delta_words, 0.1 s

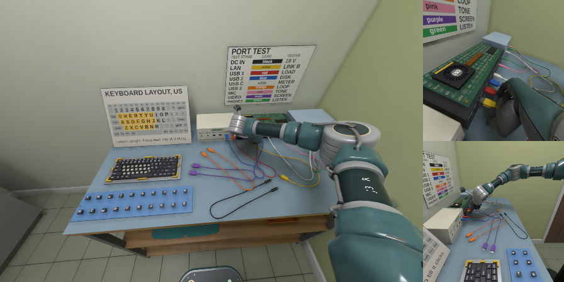R 203 529 546, -3 92 40, 99 -1 10, 4, tips 18 33 107, 18 58 109, 6 45 63, -10 43 55, -22 42 50. Base. Head -4 45. Camera 571, 0 71 71, 100 0 0

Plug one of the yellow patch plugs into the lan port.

R away 3 tipaway 0 close 4t503523486i505480485m500500499r500500500l500500500 B500500500
